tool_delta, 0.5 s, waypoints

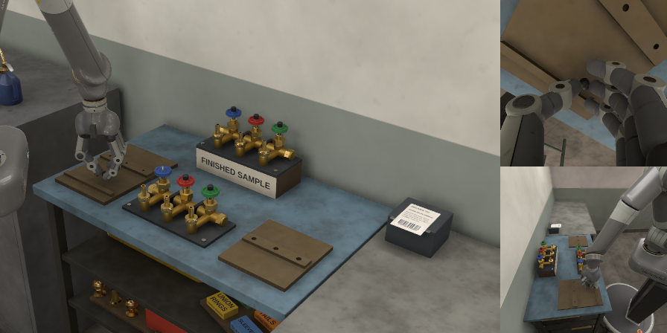R -375 860 1563, 3 100 0, 100 -3 2, 10, tips 0 -15 175, 30 13 177, 0 18 179, -30 13 177. Base. Camera 917, 1 48 88, 100 -2 0

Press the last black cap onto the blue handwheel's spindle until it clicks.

R462583430504500500490t500503499i500500500m500495498r500500500 B500500500
